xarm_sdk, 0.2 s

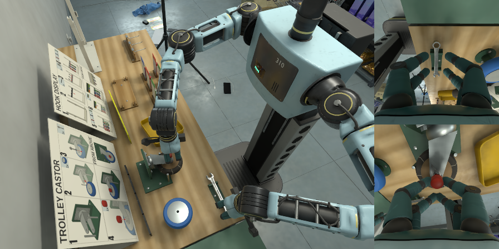R 486 50 923, -8 2 -100, -26 -97 0, 15, tips 19 -15 130, 19 16 130, -19 5 130, -19 -5 130. L 371 286 891, 0 -26 -97, 100 0 0, 29, tips 19 23 131, 19 -22 131, -19 -22 131, -19 22 131. Base. Camera 596 440 1672, -23 -54 -81, -93 38 1
right.set_servo_cartesian([485.8, 49.8, 922.8, 180.0, 4.9, -15.2])
right.set_gripper_position(118)
right.move_thumb(18.6, -15.2, 129.9)
right.move_index(18.6, 16.5, 130.2)
right.move_middle(-18.6, 4.7, 129.7)
right.move_ring(-18.6, -4.8, 129.6)
left.set_servo_cartesian([371.3, 285.8, 891.2, 180.0, 15.2, 90.0])
left.set_gripper_position(219)
left.move_thumb(18.6, 22.9, 131.1)
left.move_index(18.6, -22.1, 131.3)
left.move_middle(-18.6, -22.1, 131.3)
left.move_ring(-18.6, 22.1, 131.3)
base.move(0.0, 0.0, 0.0)

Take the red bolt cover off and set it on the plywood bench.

right.set_servo_cartesian([485.9, 49.8, 933.4, 179.9, 4.9, -15.1])
right.set_gripper_position(4)
right.move_thumb(18.6, 7.8, 118.0)
right.move_index(18.6, -18.5, 109.2)
right.move_middle(-18.6, -27.2, 105.7)
right.move_ring(-18.6, 27.1, 105.6)
left.set_servo_cartesian([371.1, 285.8, 891.4, 179.9, 15.2, 90.0])
left.set_gripper_position(222)
left.move_thumb(18.6, 22.8, 131.4)
left.move_index(18.6, -22.5, 131.4)
left.move_middle(-18.6, -22.5, 131.4)
left.move_ring(-18.6, 22.5, 131.3)
base.move(0.0, -0.1, 0.0)
